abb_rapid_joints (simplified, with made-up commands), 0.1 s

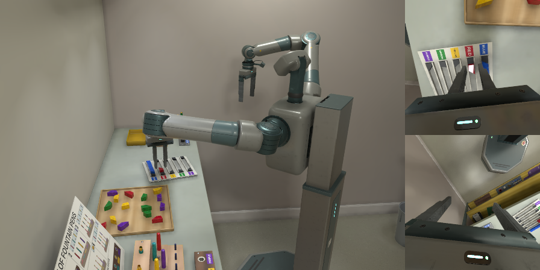R joints -18 132 29 116 -52 78 -141, 470 -359 304, 0 0 -100, 0 100 0, 128. L joints 102 38 -112 97 -83 74 -161, 635 231 58, 0 0 -100, 60 80 0, 36. Torso joints 648. Base. Camera -452 1459 886, 52 -77 -38, -83 -56 0
T_ROB_R: MoveAbsJ [-18.3,131.6,29.3,115.8,-52.3,77.9,-140.8], v10, fine, tool0;
T_ROB_R: g_MoveTo 128.0;
T_ROB_L: MoveAbsJ [101.9,38.5,-111.9,96.9,-82.7,74.4,-161.0], v10, fine, tool0;
T_ROB_L: g_MoveTo 36.0;
Set_torso [647.7];
Set_base [0.0,0.0,0.0];

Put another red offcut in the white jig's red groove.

T_ROB_L: MoveAbsJ [103.4,43.1,-112.3,98.4,-82.2,75.8,-155.1], v200, fine, tool0;
Set_base [0.0,0.1,0.0];
